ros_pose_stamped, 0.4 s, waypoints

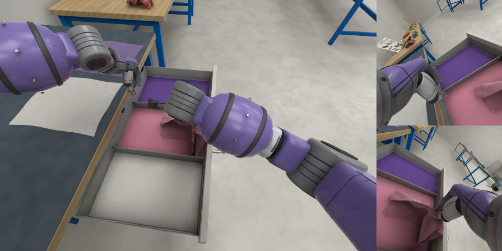R 508 18 829, 0 -2 -100, 96 -29 0, 0, tips 15 39 125, 22 50 126, 4 50 125, -13 47 122. L 591 232 882, 0 0 -100, -100 3 0, 27, tips 15 -26 124, 21 -67 125, 4 -68 125, -12 -68 122. Base. Head 6 54. Camera 167 7 1278, 58 6 -81, 10 -99 0
right_pose: {position: {x: 0.5081, y: 0.0180, z: 0.8287}, orientation: {x: 0.804, y: 0.595, z: -0.009, w: 0.009}}
right_gripper: {position: 0.0000}
right_thumb: {thumb_x: 0.0146, thumb_y: 0.0388, thumb_z: 0.1254}
right_index: {index_x: 0.0219, index_y: 0.0503, index_z: 0.1257}
right_middle: {middle_x: 0.0037, middle_y: 0.0497, middle_z: 0.1252}
right_ring: {ring_x: -0.0129, ring_y: 0.0469, ring_z: 0.1217}
left_pose: {position: {x: 0.5906, y: 0.2322, z: 0.8820}, orientation: {x: 0.697, y: -0.717, z: 0.000, w: 0.001}}
left_gripper: {position: 0.0266}
left_thumb: {thumb_x: 0.0152, thumb_y: -0.0259, thumb_z: 0.1240}
left_index: {index_x: 0.0208, index_y: -0.0672, index_z: 0.1253}
left_middle: {middle_x: 0.0042, middle_y: -0.0678, middle_z: 0.1249}
left_ring: {ring_x: -0.0125, ring_y: -0.0677, ring_z: 0.1217}
base: {forward: 0.0000, left: 0.0000, turn_left: 0.000}
head: {pan: 0.101, tilt: 0.949}

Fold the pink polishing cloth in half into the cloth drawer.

right_pose: {position: {x: 0.4943, y: 0.0162, z: 0.8368}, orientation: {x: 0.820, y: 0.573, z: -0.001, w: -0.002}}
right_thumb: {thumb_x: 0.0183, thumb_y: 0.0707, thumb_z: 0.1107}
right_index: {index_x: 0.0187, index_y: 0.0310, index_z: 0.1163}
right_middle: {middle_x: 0.0047, middle_y: 0.0416, middle_z: 0.1206}
left_pose: {position: {x: 0.5904, y: 0.2322, z: 0.8824}, orientation: {x: 0.697, y: -0.717, z: 0.000, w: 0.000}}
left_gripper: {position: 0.0269}
left_thumb: {thumb_x: 0.0145, thumb_y: -0.0251, thumb_z: 0.1245}
left_ring: {ring_x: -0.0122, ring_y: -0.0677, ring_z: 0.1215}
base: {forward: -0.0001, left: -0.0003, turn_left: 0.000}
